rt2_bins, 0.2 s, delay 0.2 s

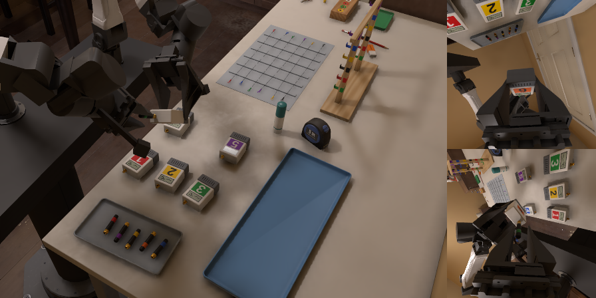R 383 -17 234, 6 77 -64, -39 -57 -72, 26. L 400 70 181, 24 -93 -29, 95 16 29, 49. Camera 755 -522 811, -25 63 -73, 91 41 4

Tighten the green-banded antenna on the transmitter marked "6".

0 129 129 129 128 124 131 168 128 128 128 128 128 128 103
